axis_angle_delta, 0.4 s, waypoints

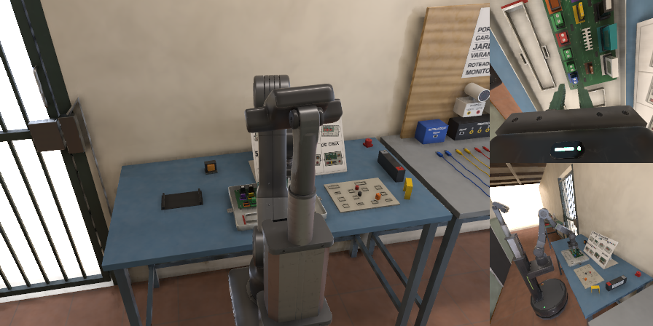R 452 -134 901, 1 1 -100, 99 -16 0, 24. Base. Camera -721 185 1771, 84 -12 -53, -16 -99 -3

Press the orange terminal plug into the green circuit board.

position: -2.0 -14.4 0.1; rotation: 0.01 0.01 -1.00 23.7
base: 0.0 0.0 0.0
